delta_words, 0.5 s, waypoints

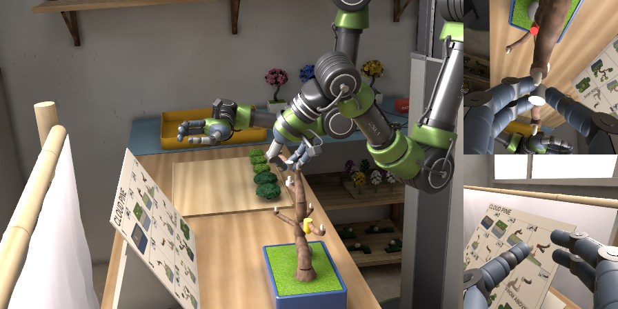R -145 467 1426, -65 -8 -76, -74 -19 65, 22, tips 0 -20 146, 12 19 146, -12 19 146. L 94 441 1126, -10 88 46, -94 7 -34, 7, tips 0 12 144, 12 -11 146, -12 -13 146. Base. Camera 734, -2 34 94, 100 6 0

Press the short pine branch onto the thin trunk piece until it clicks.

R right 0t500500500i500500500m500500500 L right 1 down 8 near 1 tipnear 2 tipright 2 close 7t500481490i500518492m500519491 B500500500
